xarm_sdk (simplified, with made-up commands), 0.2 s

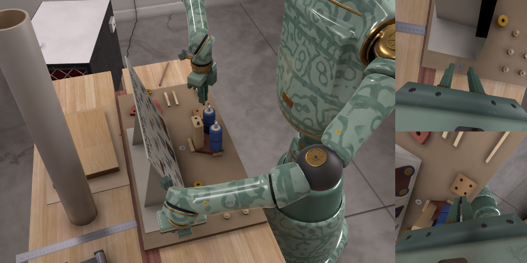R 345 -195 99, -1 0 -100, -76 -65 1, 7. L 558 224 57, -4 -35 -93, -100 9 0, 32. Base. Camera 679 791 959, -21 -68 -70, -94 33 -3
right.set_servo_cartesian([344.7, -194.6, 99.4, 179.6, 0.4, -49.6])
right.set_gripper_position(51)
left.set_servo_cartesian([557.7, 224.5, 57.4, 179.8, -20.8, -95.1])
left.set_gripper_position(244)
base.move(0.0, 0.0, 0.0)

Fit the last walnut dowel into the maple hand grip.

right.set_servo_cartesian([368.3, -162.0, 130.5, 179.8, 0.2, -55.1])
right.set_gripper_position(0)
left.set_servo_cartesian([557.9, 224.7, 57.2, 179.8, -20.8, -95.1])
